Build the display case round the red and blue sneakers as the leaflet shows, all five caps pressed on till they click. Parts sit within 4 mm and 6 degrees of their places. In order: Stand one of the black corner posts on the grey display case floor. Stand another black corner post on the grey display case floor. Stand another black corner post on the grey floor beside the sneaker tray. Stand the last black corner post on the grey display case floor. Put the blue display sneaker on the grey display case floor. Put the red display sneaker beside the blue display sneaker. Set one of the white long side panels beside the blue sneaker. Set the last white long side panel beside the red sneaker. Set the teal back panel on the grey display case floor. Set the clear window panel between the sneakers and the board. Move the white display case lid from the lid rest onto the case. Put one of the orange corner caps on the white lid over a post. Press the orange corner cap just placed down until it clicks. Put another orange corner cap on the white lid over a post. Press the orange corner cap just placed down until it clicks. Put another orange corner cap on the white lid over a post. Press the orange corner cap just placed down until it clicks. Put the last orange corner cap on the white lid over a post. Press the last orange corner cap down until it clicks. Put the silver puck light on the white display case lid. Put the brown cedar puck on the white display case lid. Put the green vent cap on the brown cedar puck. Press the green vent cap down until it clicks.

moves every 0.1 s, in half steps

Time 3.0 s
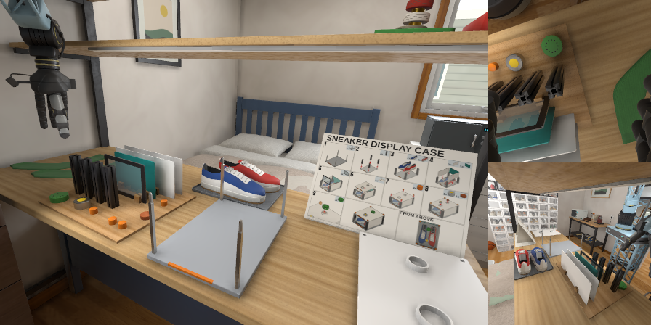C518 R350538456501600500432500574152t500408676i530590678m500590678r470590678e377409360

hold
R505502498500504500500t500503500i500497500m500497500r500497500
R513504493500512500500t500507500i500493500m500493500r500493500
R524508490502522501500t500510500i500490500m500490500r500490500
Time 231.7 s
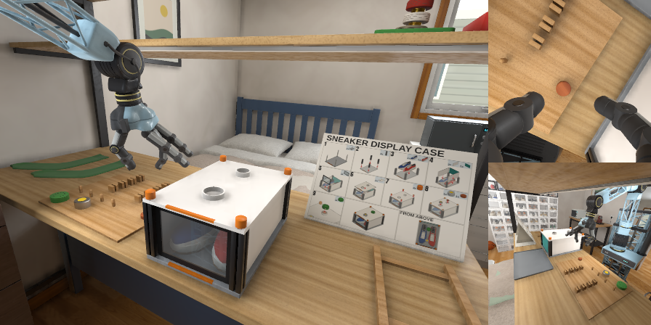C518 R431554423508598519600492500056t500459676i530625656m500539678r470625657e376447313

R510500497500502500500
R507500496
hold
hold
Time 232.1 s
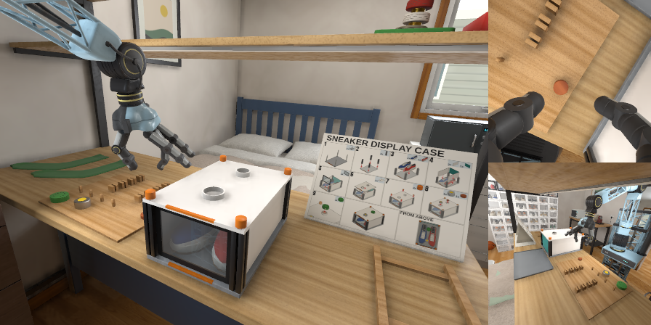C518 R433554422508598519600492499056t500459676i530625656m500539678r470625657e376447312

hold
R479510503497500499500
R456522508496498500500
R437530512494498501500
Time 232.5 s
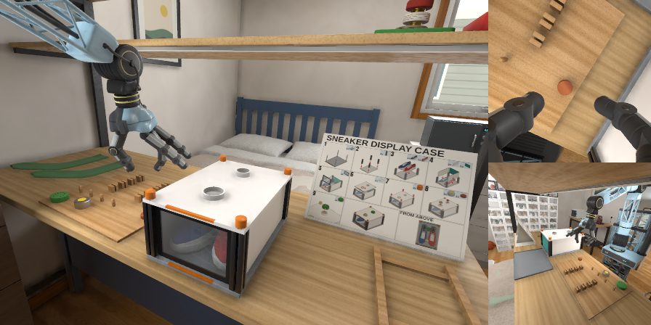C518 R429556423508598518600492499056t500459676i530625656m500539678r470625657e376447313

R436530510494498501500
R435530508493498500500
R432532508493496500500
R432532511
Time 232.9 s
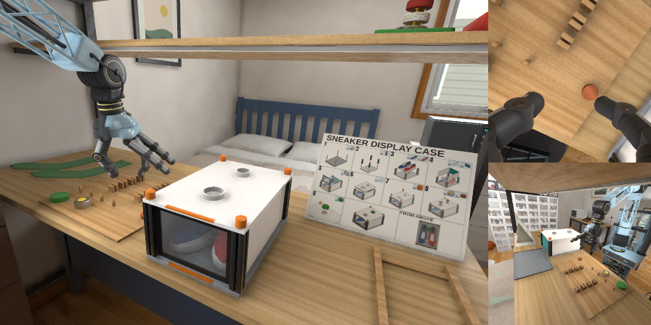C518 R415563425508599513600492501056t500459676i530625656m500539678r470625657e374447316

R433532510494498501500
R433532510494498501500
R433532510493498500500
R433530510493498500500
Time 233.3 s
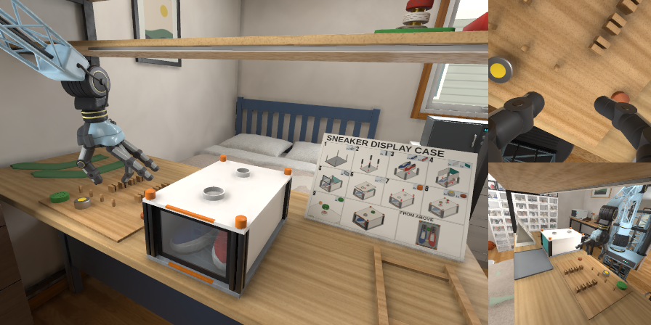C518 R402569427508599509600492503056t500459676i530625656m500539678r470625657e372448320

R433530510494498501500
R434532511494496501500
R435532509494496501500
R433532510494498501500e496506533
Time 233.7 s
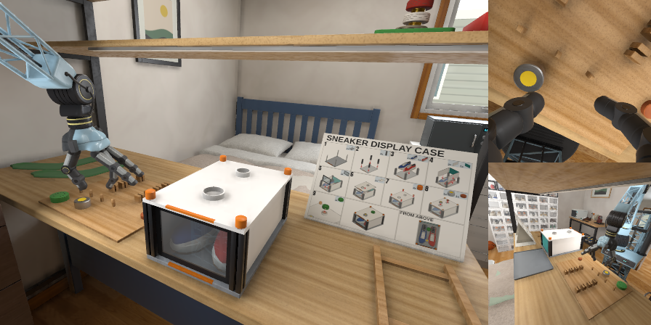C518 R388576429507600505600492506056t500459676i530625656m500539678r470625657e369449327

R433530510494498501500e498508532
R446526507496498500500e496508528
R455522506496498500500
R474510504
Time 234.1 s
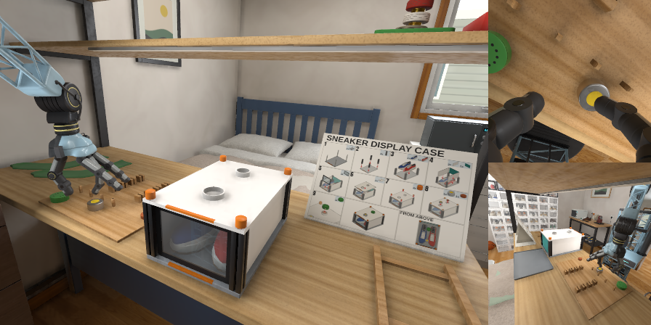C518 R377581431508600501599492507056t500459676i530625656m500539678r470625657e368451332

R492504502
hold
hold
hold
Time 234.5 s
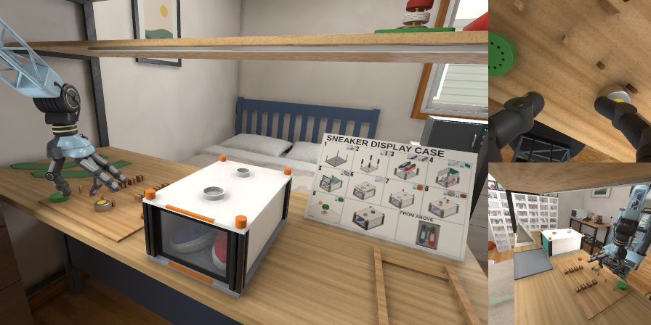C518 R375582431507600501599493507056t500459676i530625656m500539678r470625657e368451333

R523498496500508500500
R547498493500518500500
R568500489500528500500
R574500488500532500500
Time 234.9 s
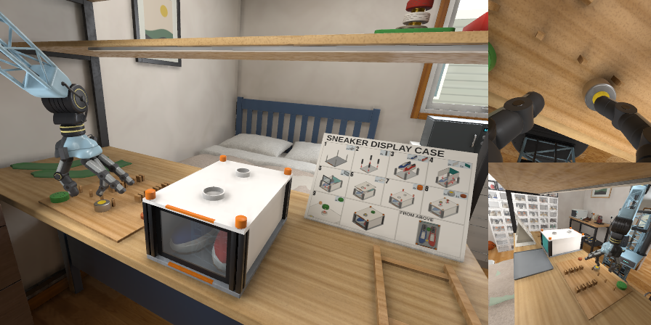C518 R381582430507600500600493499056t500459676i530625656m500539678r470625657e370451333

R564500490500528500500
R546498491500520500500
R523500496
hold
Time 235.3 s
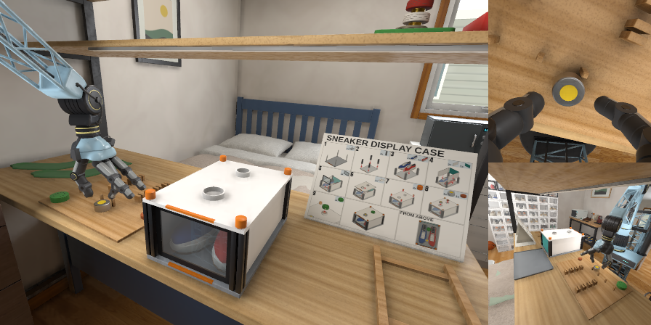C518 R393582428507600499598493482056t500459676i530625656m500539678r470625657e371451333

hold
hold
hold
R498520501
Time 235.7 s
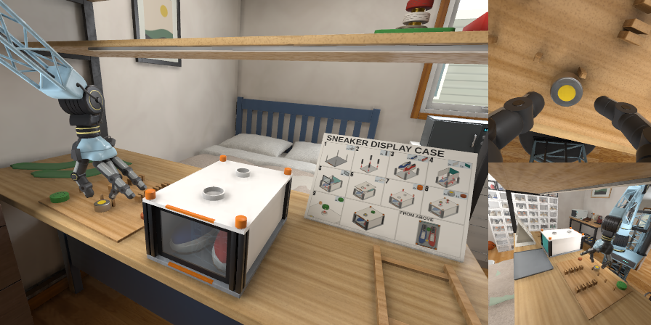C518 R393582428507600499598493482056t500459676i530625656m500539678r470625657e371451333

R498538501
R500542500
R500530500
R499516498
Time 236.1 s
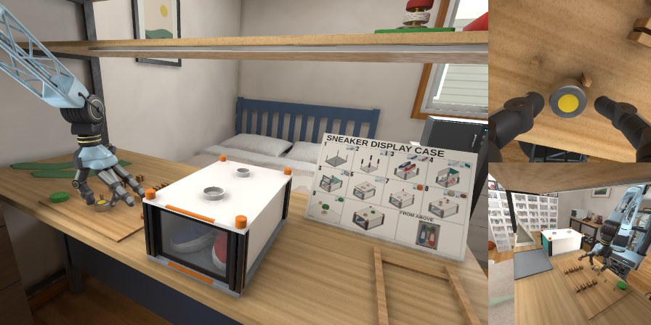C518 R393588428507600499598493482056t500459676i530625656m500539678r470625657e371452337

hold
hold
hold
hold
Rt500504500m500496500
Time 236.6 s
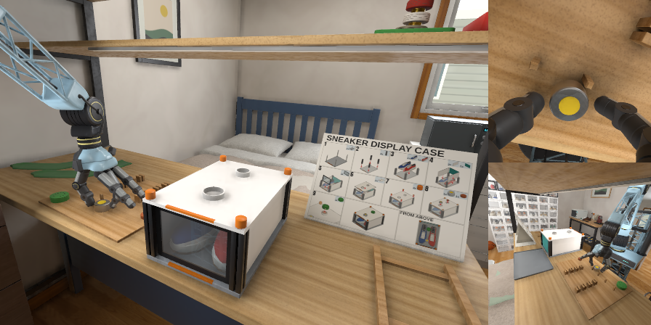C518 R393589428507600499598493482056t500459676i530625656m500539678r470625657e371452337

Rt500505500m500494500
Rt500505500
Rt500505500m500494500
Rt500506500m500494500
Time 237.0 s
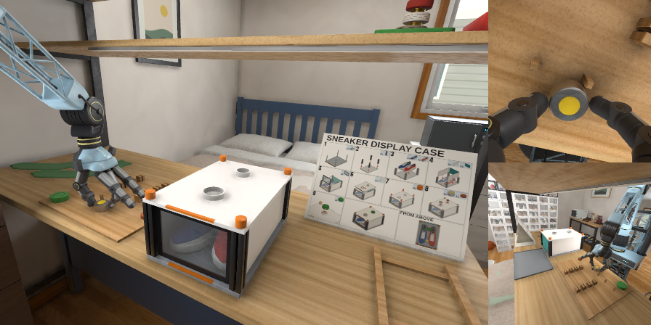C518 R393589428507600499598493482046t500464676i530625656m500533678r470625657e371452337

Rt500506500m500494500
Rt500506500m500494500
Rt500503499i500499501m500494498r500499501
Rt500508497i500494505m500486495r500494505
Rt500513495i500493506m500478492r500493506
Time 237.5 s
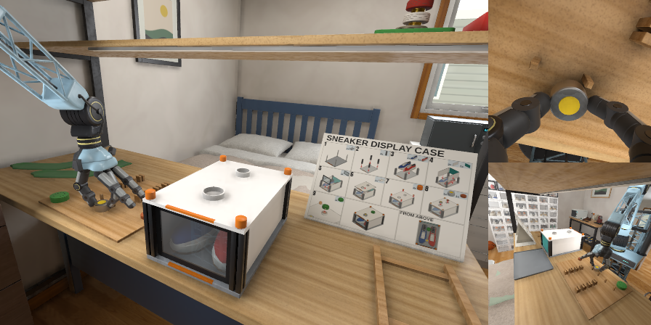C518 R393589428507600499598493482038t500467676i530624658m500529678r470623658e371452337

R502488499t500515495i500493506m500478492r500492506
R502466499t500515496i500492506m500478493r500492506
R503436498502502499500i500492506r500492506
R507414496502506499500i500492506r500492505
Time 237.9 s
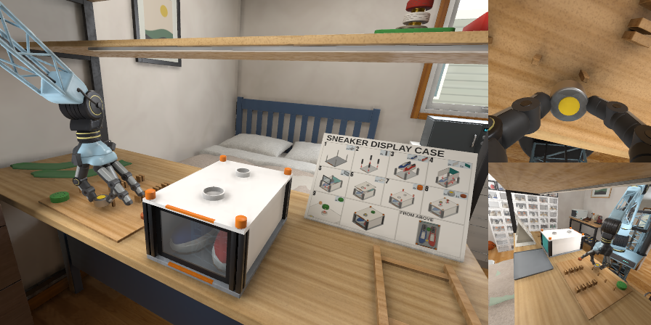C518 R393583428507600499598493481037t500468676i530614665m500528678r470614666e371451333

R522404489503512498500i500492505r500492505
R543410479507520496500i500492505r500492505
R566426465507526496500i500492505r500492505
R581442456506530499500i500492505r500492505
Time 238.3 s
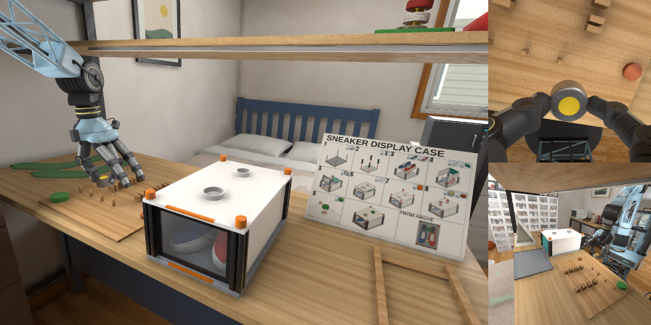C518 R401565424510600503595492468037t500468676i530605671m500528678r470604672e373448319

R592454454502530499500i500493504r500492504
R593458453498526501500
R594460455495520503500
R594460455495514503500r500497501
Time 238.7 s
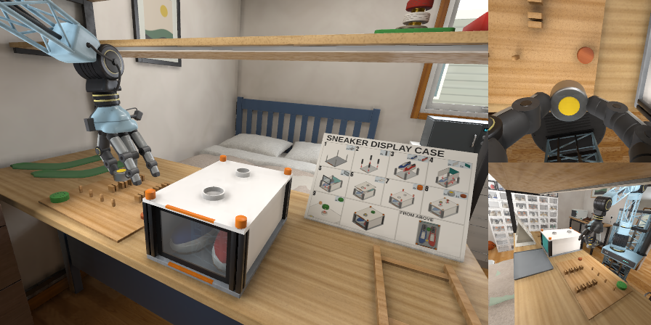C518 R417557415509600502588493453037t500468676i530599675m500528678r470597676e375447312

R594462455495508503500
R594462455495504503500
R597466456495498503500
R599468455495494503500
